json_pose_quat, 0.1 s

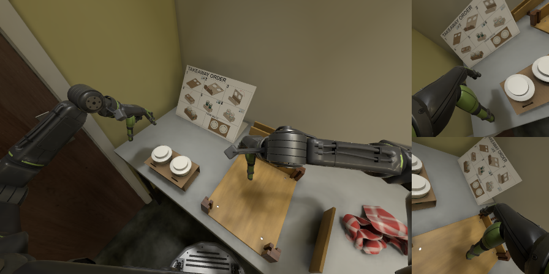R 394 -106 987, 0 0 -100, 99 14 0, 96, tips 15 -12 123, 24 105 124, 6 106 125, -10 40 66, -22 39 60. L 512 295 987, -1 0 -100, -88 47 1, 96, tips 15 12 123, 24 -103 125, 6 -106 125, -9 -40 66, -21 -39 60. Base. Camera 102 7 1411, 68 5 -74, 8 -100 0
{"right": {"position": [0.394, -0.106, 0.987], "rotation": [0.000, -0.656, -0.754, 0.001], "gripper": 0.096, "thumb": [0.015, -0.012, 0.123], "index": [0.024, 0.105, 0.124], "middle": [0.006, 0.106, 0.125], "ring": [-0.010, 0.040, 0.066], "little": [-0.022, 0.039, 0.060]}, "left": {"position": [0.512, 0.295, 0.987], "rotation": [0.003, 0.513, -0.858, -0.002], "gripper": 0.096, "thumb": [0.015, 0.012, 0.123], "index": [0.024, -0.103, 0.125], "middle": [0.006, -0.106, 0.125], "ring": [-0.009, -0.040, 0.066], "little": [-0.021, -0.039, 0.060]}, "base": [0.000, 0.000, 0.000]}

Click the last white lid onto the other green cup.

{"right": {"position": [0.394, -0.106, 0.986], "rotation": [0.001, -0.657, -0.754, 0.002], "index": [0.024, 0.105, 0.125], "middle": [0.006, 0.105, 0.125], "little": [-0.021, 0.039, 0.060]}, "left": {"position": [0.518, 0.304, 0.989], "rotation": [-0.001, 0.490, -0.872, 0.000], "index": [0.024, -0.106, 0.124], "ring": [-0.010, -0.040, 0.066], "little": [-0.021, -0.039, 0.059]}}
